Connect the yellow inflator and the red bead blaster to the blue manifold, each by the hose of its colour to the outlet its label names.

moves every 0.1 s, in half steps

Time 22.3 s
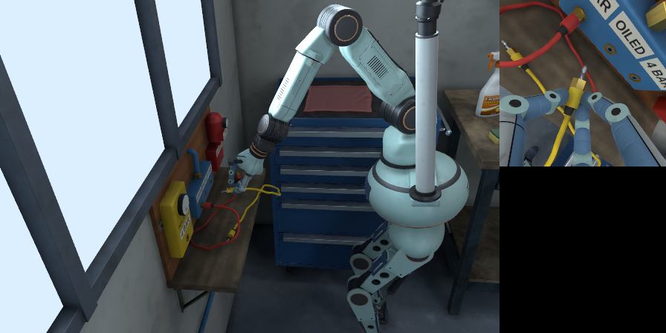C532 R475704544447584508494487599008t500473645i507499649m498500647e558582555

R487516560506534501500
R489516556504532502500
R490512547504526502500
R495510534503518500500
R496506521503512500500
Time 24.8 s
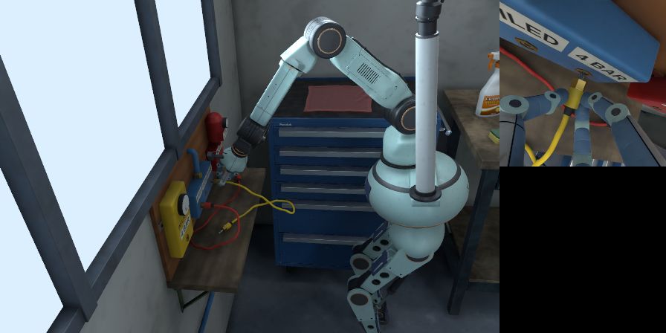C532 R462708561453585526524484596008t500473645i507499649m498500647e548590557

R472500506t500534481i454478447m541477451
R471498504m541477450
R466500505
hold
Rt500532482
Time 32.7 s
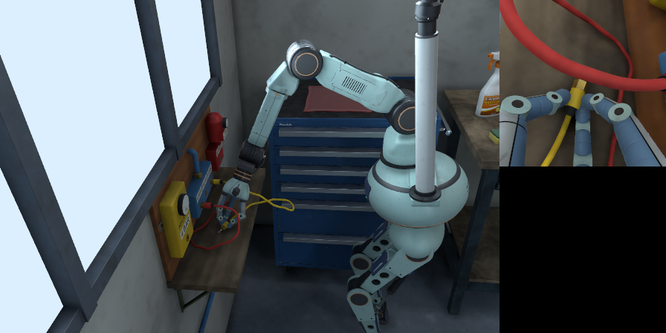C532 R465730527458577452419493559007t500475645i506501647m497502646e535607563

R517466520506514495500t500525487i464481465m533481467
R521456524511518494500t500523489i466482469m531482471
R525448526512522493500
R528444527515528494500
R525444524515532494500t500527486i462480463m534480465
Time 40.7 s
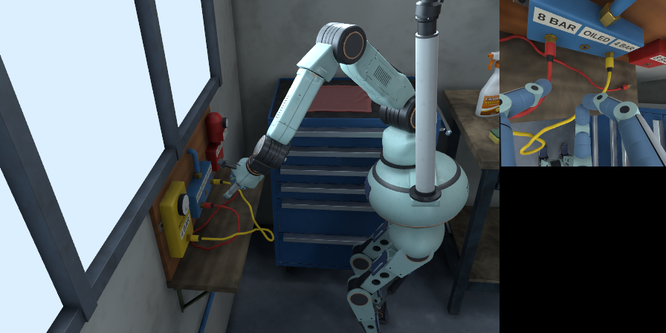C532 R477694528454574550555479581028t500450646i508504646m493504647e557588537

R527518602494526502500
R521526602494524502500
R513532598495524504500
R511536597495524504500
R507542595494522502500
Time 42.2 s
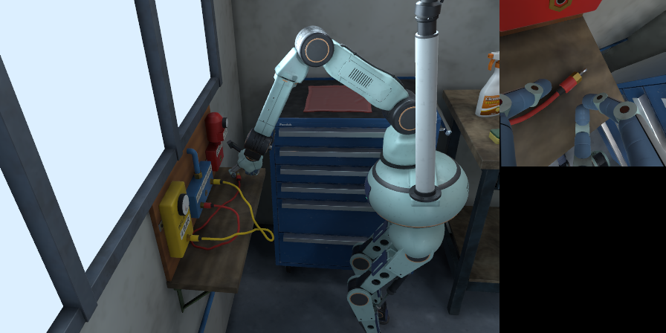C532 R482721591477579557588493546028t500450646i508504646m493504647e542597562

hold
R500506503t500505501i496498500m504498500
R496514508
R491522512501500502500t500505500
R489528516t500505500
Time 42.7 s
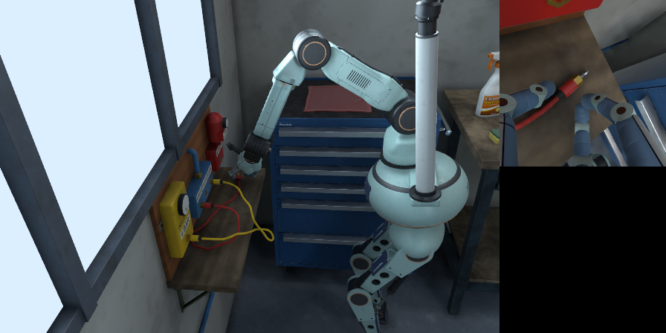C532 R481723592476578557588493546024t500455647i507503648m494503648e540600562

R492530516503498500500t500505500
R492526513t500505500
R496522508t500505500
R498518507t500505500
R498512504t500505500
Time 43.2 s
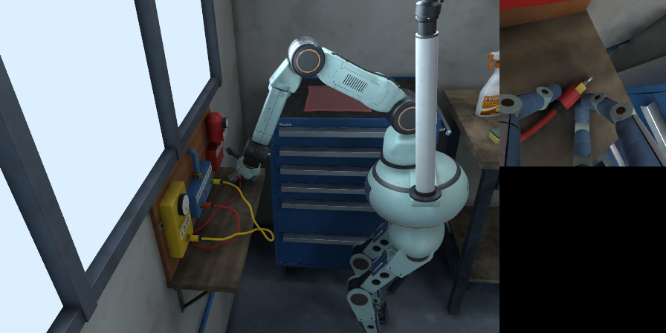C532 R479730596475578558588493547018t500463647i507502648m495502648e536605564

R498508504t500505500
Rt500505500
R500508503t500506500
Rt500501499m503499498
Rt500515495i479490486m519489486
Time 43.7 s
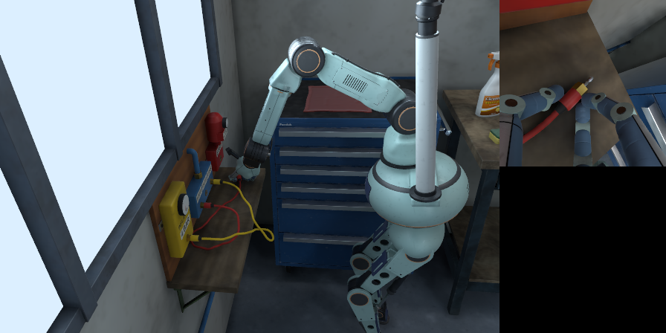C532 R479730596475577558588494547016t500466647i508502648m496502647e536605564

Rt500529487i465482468m533481468
Rt500537481i458478452m540478453
Rt500532483
R501504502t500531483i458479453
Rm539479455
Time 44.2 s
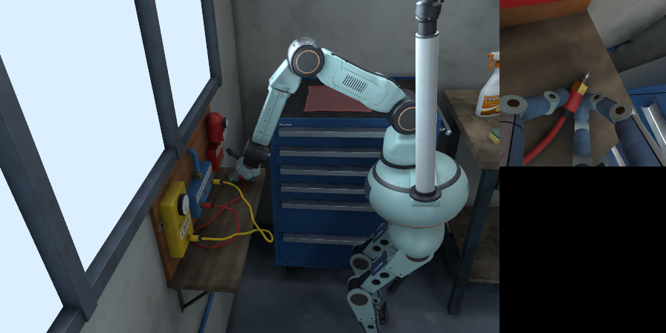C532 R479731596475577558588493547008t500473644i507501647m498500646e536606564

hold
hold
R503498500t500530484
R507492500
R513482500496498498500t500528486i459479457m537480458
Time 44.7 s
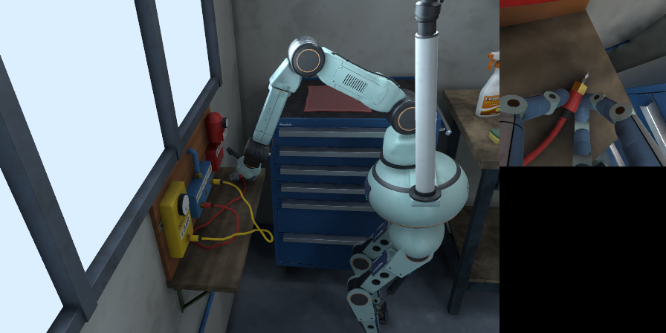C532 R480730596475578558588493547008t500473644i507501647m498500646e536605564

R519474498492494499500t500523490i464482466m533482467
R523468500486490498500t500520492i466483470m531483471
R521468502480486497500
R520470503476482498500t500523490i464482467m533483468
R520474503473478500500t500527487i461481461m536481462
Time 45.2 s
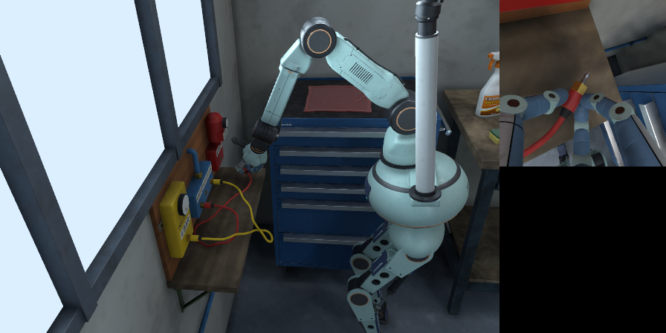C532 R485722596471586543582499557009t500472644i506501647m497500646e546593569

R516476505474478502500t500530485i459479456m538480457
R514476505474478505500t500531483i458479453m539479454
R508478504475476506500
R508480504474476509500
R504484505476476511500
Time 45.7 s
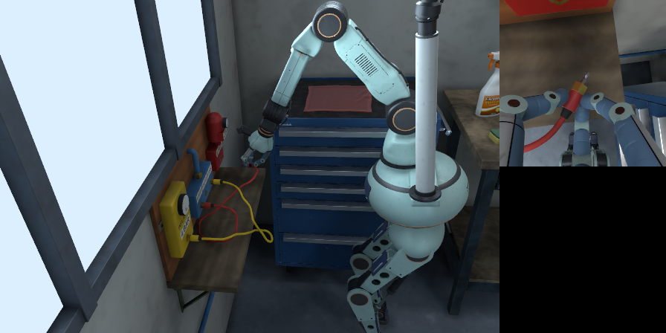C532 R488716596461591514568518571008t500473644i506501647m497500646e556584578

R499486506478476514500
R496488508479478518500t500528486i460479457m538480458
R492488509480478520500t500529485i459479456m538480457
R489492508482478519500t500530484i458479453m539479454
R486494508483478520500t500527486i460480458m537480459
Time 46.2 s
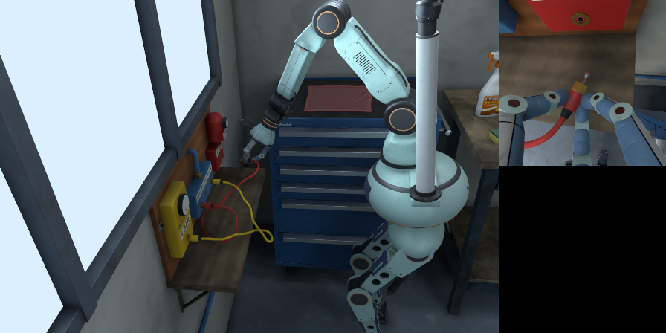C532 R485713597446582484544544578008t500473644i506501647m497500646e558585587

R483496508482478523500t500524489i463481464m534482465
R482498509484480525500t500527487i460480459m537480460
R478500511486480525500t500531484i458479453m539479454
R477500510488480527500
R479502508489484526500
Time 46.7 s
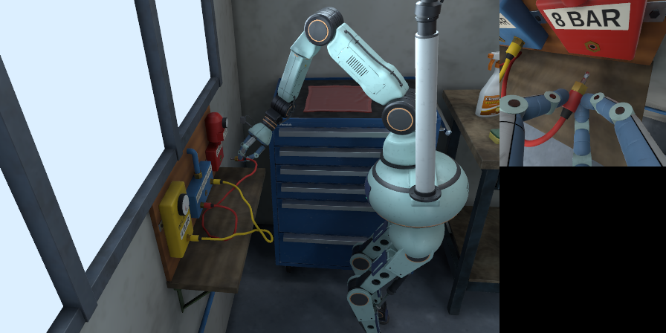C532 R480712598435566464519561577008t500473644i506501647m497500646e554593598

R482502509491488522500
R488502507495490516500
R494500505496494511500
R497500502
R497500500500498503500
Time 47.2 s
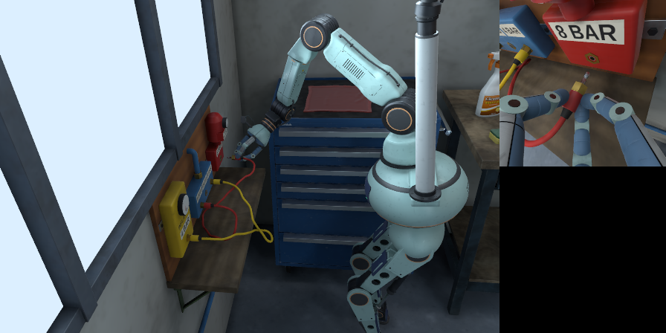C532 R476712599430555455505567574008t500473644i506501647m497500646e552599604

hold
R502500499500500500500
hold
R500500500
R493502498
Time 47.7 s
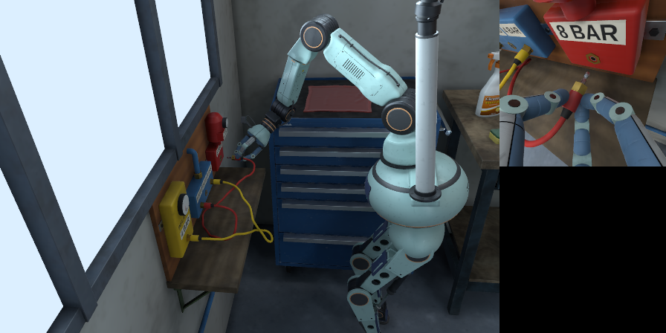C532 R476712599429555455505566575008t500473644i506501647m497500646e551599604

R488502497500498497500
R483500498
R480500500
R475500504
R474500505t500528486i459479457m538480458
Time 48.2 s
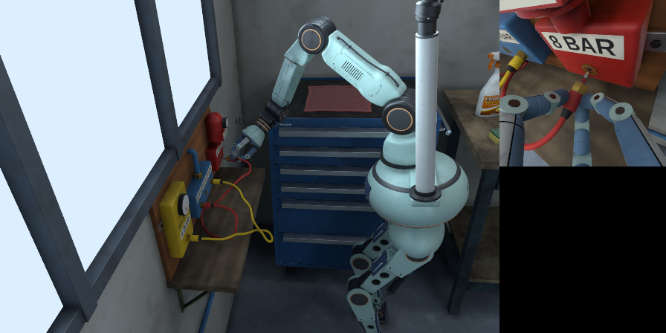C532 R470712599430556455505566575008t500473644i506501647m497500646e550601603

R472500503t500523490i464482466m533482467
R472500503t500520492i466483470m531483471
R474500505t500522490i464482467m533482468
R472500506t500526487i462480461m536481462
R472498506t500530484i460479456m539480456
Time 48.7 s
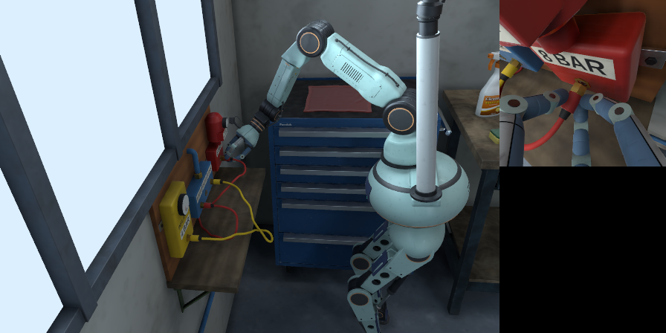C532 R466712600431556454504566575008t500473644i505501647m496499646e548603603

R469500506t500531483i459479453m540479453
R472500503
Ri460479454
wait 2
R486502501
R492502499
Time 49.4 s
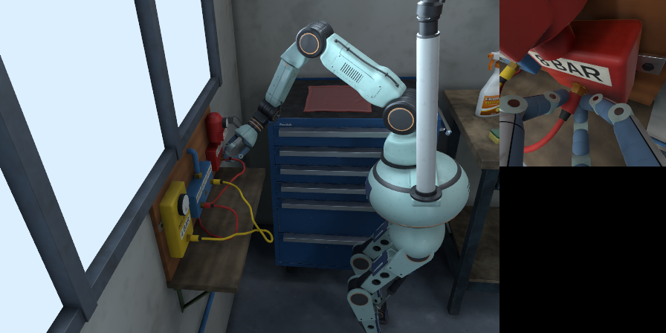C532 R464712600431556454504566575008t500473644i505501647m496500646e547604603

R499502498
R503502498
R503502498
Ri459479453
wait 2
Rt500516493i475487480m524487480
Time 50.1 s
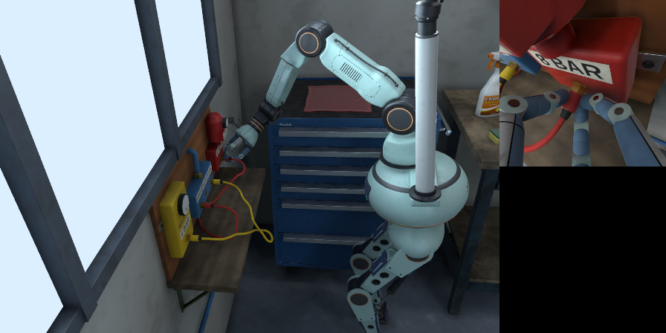C532 R465712600430556455505566575008t500473644i505501647m496500646e547603603

Rt500499500i499500500m501500500
Rt500498500i502501500m498501500
Rt500497500i503502500m497502500
Rt500490501i512508499m487508499
Rt500473502i528518499m470518500
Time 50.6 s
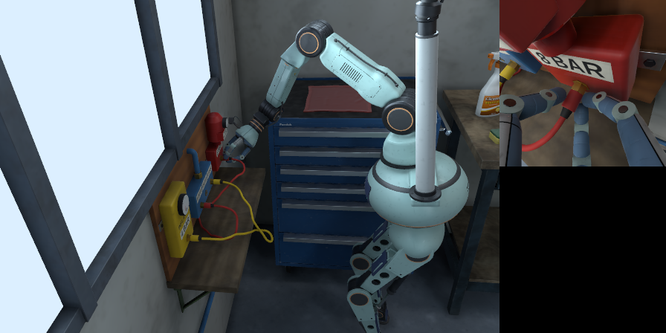C532 R465712600430556455505566575019t500468644i510504647m492503646e547603603

Rt500477502m472518500
Rt500490501i524515500
Rt500503500i525513501
Rt500508500i526513501
Rt500509500i528513502
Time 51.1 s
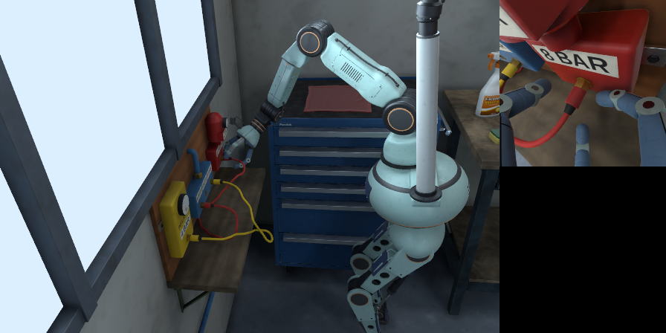C532 R466712599430556455505566575062t500451647i522515643m464520647e548603602

Rt500508500i530513502
Rt500505500i532513501
Ri533513501
R486500508i534513501
Ri536513500
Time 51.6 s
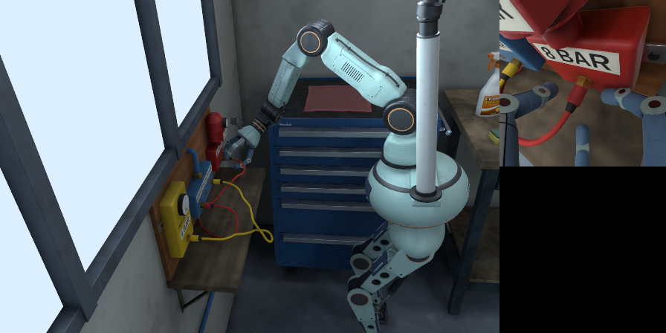C532 R467712599430556456506566575061t500459647i526519645m464521647e548603602

R487498510i537513499
R490496513i538514499
R496490515i539513499
R503484518i539513498
R516478518i538512498
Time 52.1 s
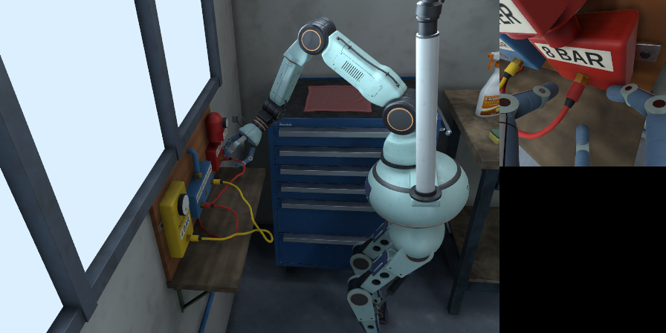C532 R469711601430556456506566575067t500459647i534523646m464521647e550601603

R528470517i535510498
R540464513500498500500i528506497
R554462505i494496501
R560456503i474491503
R561456501i472491502
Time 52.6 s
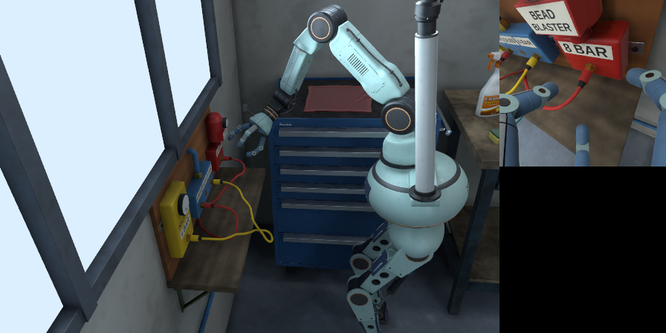C532 R479702604430556455505566575084t500459647i560529645m464521647e559591602

R558460501i481494500
R550466500
R537474500i496498500
R526482501
R514488499
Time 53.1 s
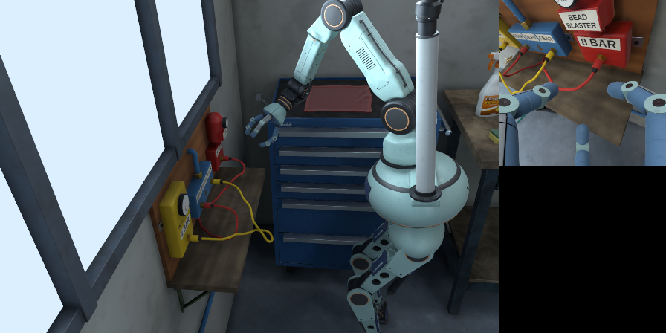C532 R493692604430556455505566575067t500459647i536521647m464521647e568583600

hold
hold
hold
R501500502
hold
hold
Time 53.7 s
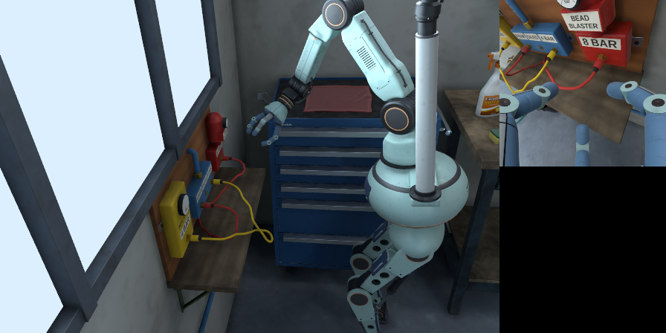C532 R494692604431556455505566575067t500459647i536521647m464521647e569582600

hold
hold
hold
hold
hold
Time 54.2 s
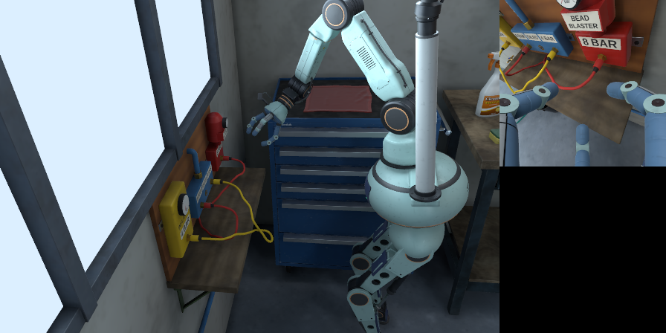C532 R494692604431556455505566575067t500459647i536521647m464521647e569582600

hold
hold
hold
hold
hold
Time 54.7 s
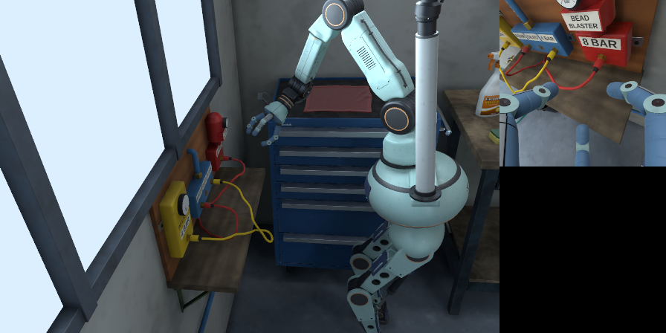C532 R494692604431556455505566575067t500459647i536521647m464521647e569582600

done
